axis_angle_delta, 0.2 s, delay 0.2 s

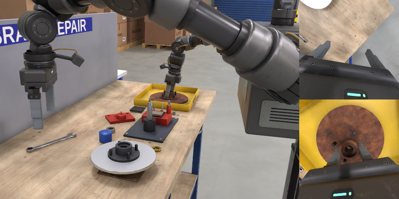R 458 -727 38, 17 -5 -98, -26 -96 0, 54. L 621 310 271, 0 0 -100, -27 96 0, 110. Base. Camera 233 946 544, 19 -93 -31, -98 -21 3

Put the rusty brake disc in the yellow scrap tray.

right position: 0.0 0.3 -0.3; gripper: 6.9
left position: -0.1 0.2 0.0; rotation: -0.85 -0.52 0.12 0.1
base: 0.0 0.0 0.0
